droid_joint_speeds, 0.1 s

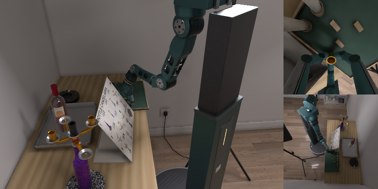R joints 5 15 75 38 -77 105, 491 28 35, 0 0 -100, -42 -91 0, 19, tips 0 -16 152, 16 9 152, -17 10 151. Torso joints 729. Base. Camera -511 856 901, 61 -59 -52, -70 -71 -2

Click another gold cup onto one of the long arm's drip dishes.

[0.00, -0.02, 0.19, -0.02, -0.14, 0.11, 0.97, 0.000, 0.000, 0.000, 0.000, 0.000, 0.000, 0.000, 0.000, 0.000, 0.000, 0.000, 0.000, 0.00]
